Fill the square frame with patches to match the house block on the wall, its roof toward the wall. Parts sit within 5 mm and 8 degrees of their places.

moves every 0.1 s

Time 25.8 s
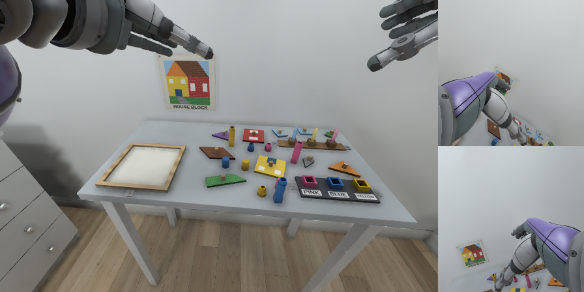C536 R549502312442554561552466579096t515488623i521606624m504606625r487607622e619538255 L487506327575543551552509415096t515512623i521394624m504394625r487393622e406536281 E498536

hold
R500498500 L500498500
R500494499e501493497 L500494499e507502503
R500489499e502486494 L500488499e511501504
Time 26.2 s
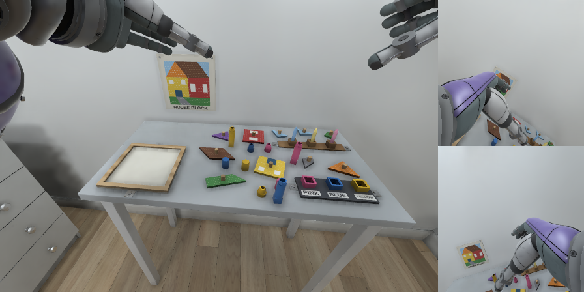C536 R549502312442553561552466579096t515488623i521606624m504606625r487607622e619538255 L487506327575543551552509415096t515512623i521394624m504394625r487393622e407538282 E498536

R500484499e502481493 L500484499e511496503
R500479500e501478495 L500479500e510491502
R500474500501500500500e500475498 L500474500501500500500e511486503
R500474500e498478502 L500475500e511485503
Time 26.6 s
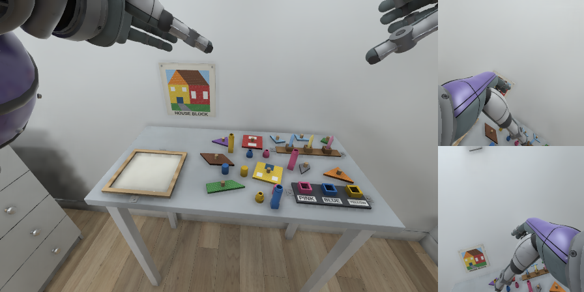C536 R549500313442553562552466578096t515488623i521606624m504606625r487607622e619536255 L487504329575542551552509415096t515512623i521394624m504394625r487393622e412542285 E498536

R500476499e498479501 L500477500e509485502
R500479499e499480500 L500479500e507485500
R500482500e500482497 L500481500e505486499
R500480500e500480497 L500480499e505484499
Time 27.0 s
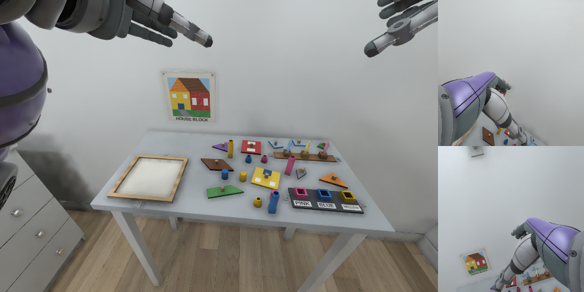C536 R549499315442553562552466578096t515488623i521606624m504606625r487607622e618536257 L487503331575542551552510415096t515512623i521394624m504394625r487393622e415544288 E498536

R500480500e500480497 L500480499e505485499
R500479499e499480498 L500479500e506484499
R500479499e500480496 L500479500e505483498
R500480500e500480496 L501480499e504483497
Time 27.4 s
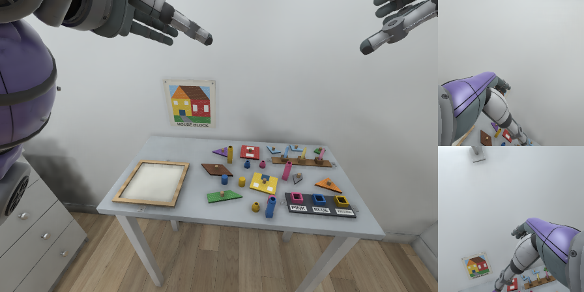C536 R549499317442553562552466578096t515488623i521606624m504606625r487607622e618536258 L487503333575542551552510415096t515512623i521394624m504394625r487393622e418546289 E498536

R500478500501500500500e500478495 L500478499501500500500e505483496
R500477499e500477494 L500477500e505482495
R500477499e500476494 L500477500e505481495
R500479500e500477494 L500479499e505482494
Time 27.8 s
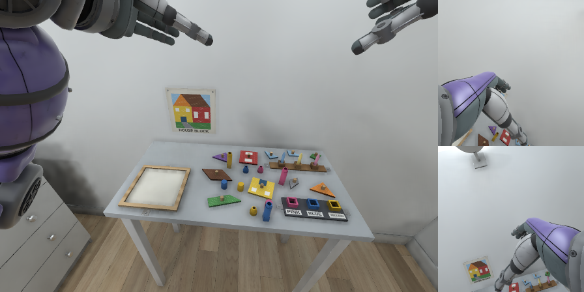C536 R549500320442552562552465578096t515488623i521606624m504606625r487607622e618535259 L487503336575542551552510415096t515512623i521394624m504394625r487393622e420547291 E498536

R500479500e500478493 L500480499e505483493
R500480500e500478492 L500480500e505483492
R500481500e500478491 L500480501e506484491
R500482500e500478490 L500482501e507485490
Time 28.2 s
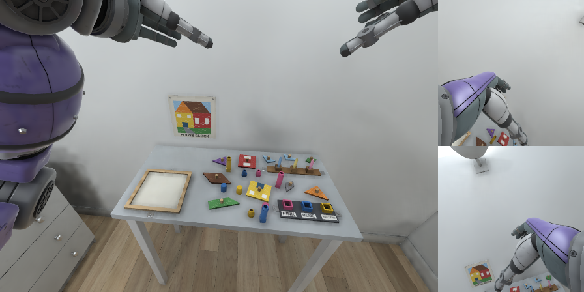C536 R549501325442552562552465578096t515488623i521606624m504606625r487607622e618536261 L486505341575542551552510415096t515512623i521394624m504394625r487393622e422550292 E498536

R500486501499500500500e500481489 L500487501499500500500e507489488
R500491502e500484488 L500492502e506493486
R500498503499500500500e500491492 L500498503499500500500e508500491
R500503503 L500504503e507505498
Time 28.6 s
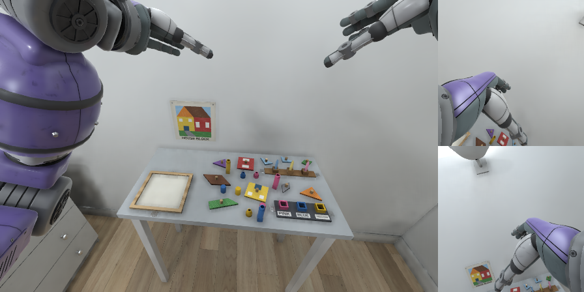C536 R548507333442553561551466579096t515488623i521606624m504606625r487607622e618538263 L486510348575543550552509415096t515512623i521394624m504394625r487393622e424556294 E498536

R500502502499500500500 Le504504502
hold
hold
R500499499 L500498499
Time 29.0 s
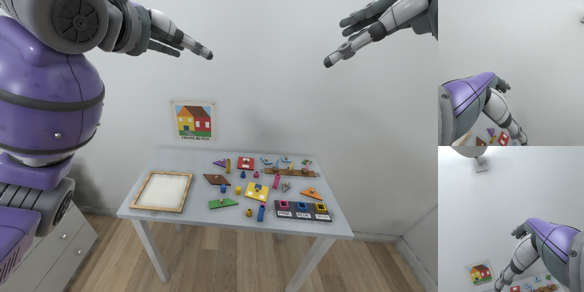C536 R548506332442554561551466579096t515488623i521606624m504606625r487607622e618538263 L486510348575543551552509415096t515512623i521394624m504394625r487393622e425557294 E498536

E501507
E502529
E504558
E506580
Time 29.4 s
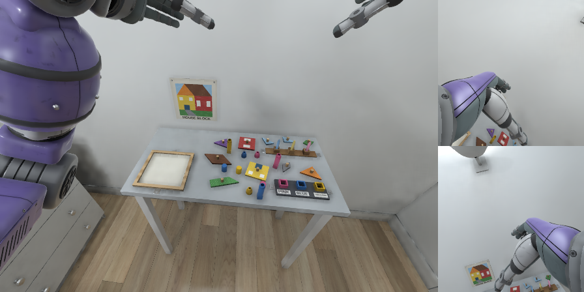C544 R549503334442554562552466578096t515488623i521606624m504606625r487607622e618535263 L488507350576543550551509415096t515512623i521394624m504394625r487393622e426554296 E499544

E506582
E505560
hold
hold
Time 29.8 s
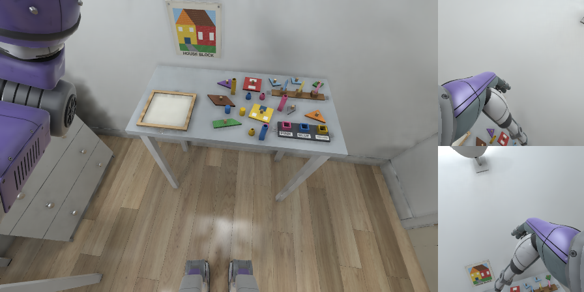C558 R552498336444554563554466577096t515488623i521606624m504606625r487607622e619530264 L490502354577543548549509413096t515512623i521394624m504394625r487393622e427549302 E500558

hold
hold
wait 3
Lm500503500
Li498500500m500520498r500513502
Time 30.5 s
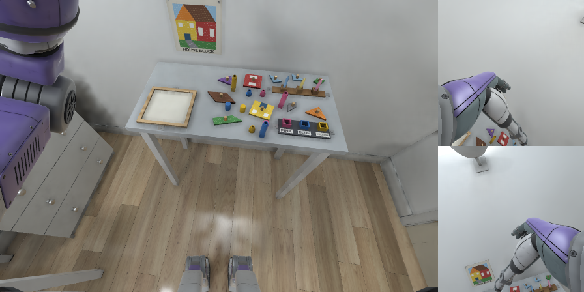C559 R552498336444554563554466577096t515488623i521606624m504606625r487607622e619530265 L490502354577543548549509413096t515512623i521394624m504396625r487394622e428549302 E500559

Li496500500m500547483r501546492
Li495500500m502554459r502560468
Lm503537455r502547450
Li498500500m502513469r502519459
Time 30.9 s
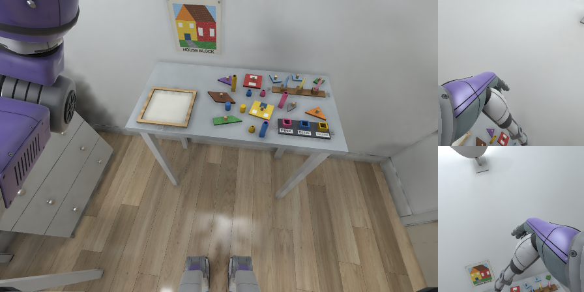C559 R552498336444554563554466577096t515488623i521606624m504606625r487607622e619530265 L490502354577543548549509413072t515512623i516396624m506456581r490459581e428549302 E500559

Lr501504480
Lr500501493
Lr500499495
Rm500497500 Lr500499496
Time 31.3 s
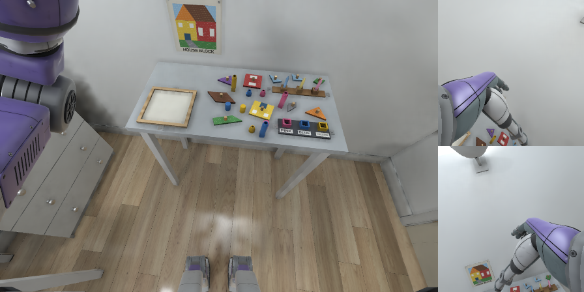C559 R552498336444554563554466577096t515488623i521606624m504606625r487607622e619530265 L490502354577543548549509413072t515512623i515394624m506456574r490460567e428549302 E500559

Ri498500500m500480498r500487501
Ri496500500m500453483r500460494
Ri495500500m502445459r502440468
Rm503463455r503451451
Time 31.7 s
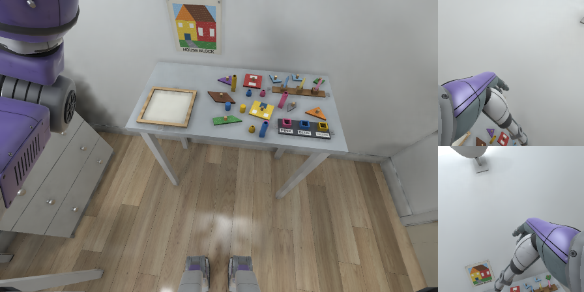C559 R552498336444554563554466577074t515488623i516605624m505549595r488550601e619530265 L490502354577543548549509413072t515512623i515394624m506456574r490460566e428549302 E500559

Ri498500500m502487469r503479455
hold
Rr500500492
Rr500500498
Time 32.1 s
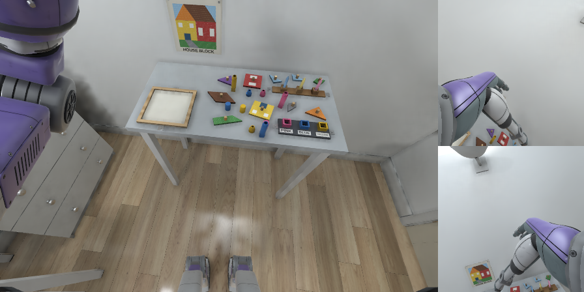C559 R552498336444554563554466577072t515488623i515605624m506544575r490540567e619530265 L490502354577543548549509413072t515512623i515394624m506456574r490460566e428549302 E500559

R499500500r500500499
R496500500500499503500
R489499500500496507500
R482499500499493510500
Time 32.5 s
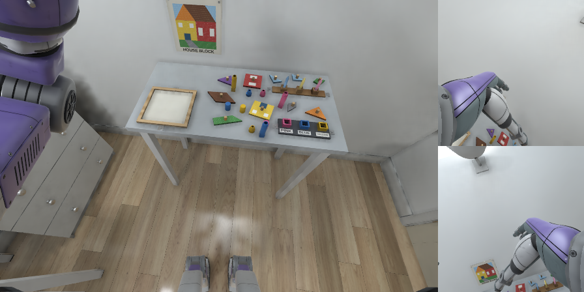C559 R548498336438550560553470579072t515488623i515606624m506544575r490540566e618531265 L490502354577543548549509413072t515512623i515394624m506456574r490460566e428549302 E500559

R476498500498490514500e496506506
R471497499497487520500e496507505
R467495497496485524500e494511508
R464493494494483528500e492514511
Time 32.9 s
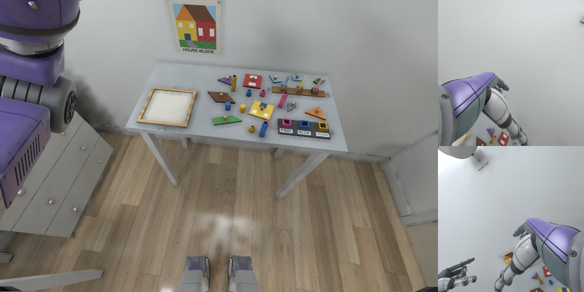C559 R534495335414529543542490590072t515488623i515606624m506544575r490540566e616535269 L490502354577543548549509413072t515512623i515394624m506456574r490460566e427549302 E500559

R463487491492481533500e490516512
R465485488489479537500e489519511
R469480486486478540500e487521511
R475476485482476544500e485524511
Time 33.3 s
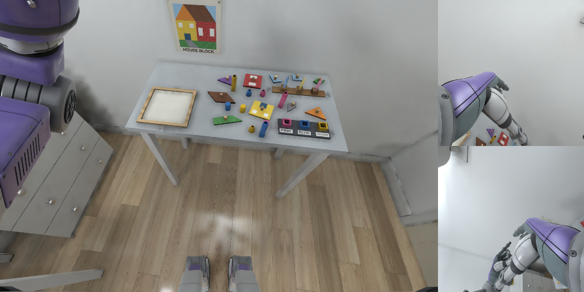C559 R519486328403480512507523597072t515488623i515606624m506544575r490540566e611543274 L490502354577543548549509413072t515512623i515394624m506456574r490460566e428549302 E500559

R483472485479473548500e483527511
R495470487476470551500e481530509
R509469491475469552500e479531507
R522472498473467554500e477532504
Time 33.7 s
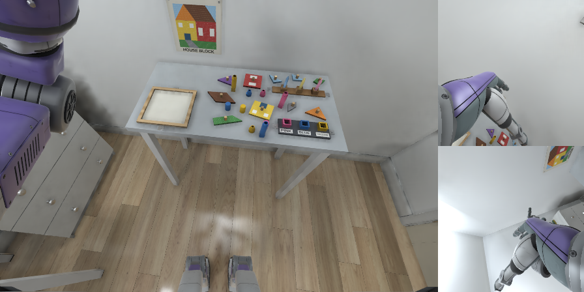C559 R520470322444417496441536572072t515488623i515606624m506544575r490540566e603555278 L490502354577543548549509413072t515512623i515394624m506456574r490460566e428549302 E500559

R535478506471465557500e475535502
R546487515471464558500e473535499
R556500523472462561500e471536496
R562516530475463562500e471535493
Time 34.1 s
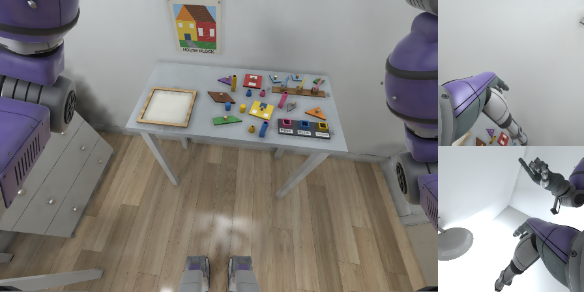C559 R545466332524407528404481519072t515488623i515606624m506544575r490540566e592570278 L490502354577543548549509413072t515512623i515394624m506456574r490460566e428549302 E500559

R565534536478464565500e469535490
R565551537482467566500e468533487
R560567536485472567500e467531485
R554584533488477568500e466530483
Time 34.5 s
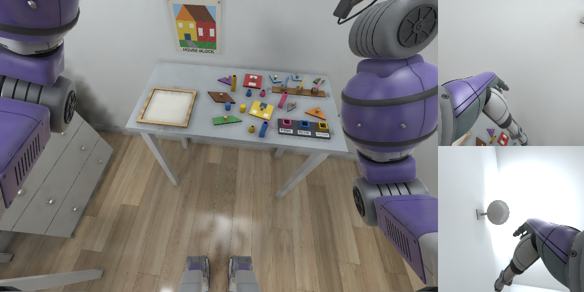C559 R574494349565471570461408498072t515488623i515606624m506544575r490540566e579584272 L490502354577543548549509413072t515512623i515394624m506456574r490460566e427549302 E500559

R545596526491483568500e466527480
R534603517493490565500e467523479
R524610508494495565500e467521478
R517600497497502557500e471517480
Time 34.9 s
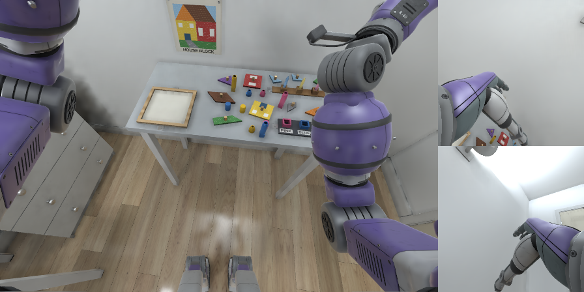C559 R587541355549537579554416506072t515488623i515606624m506544574r490540566e565594263 L490502354577543548549509413072t515512623i515394624m506456574r490460566e428549302 E500559

R515584489501509548500e476512482
R514566485505513538500e482508485
R513560482506515533500e484507485
R511556479506517529500e485506486
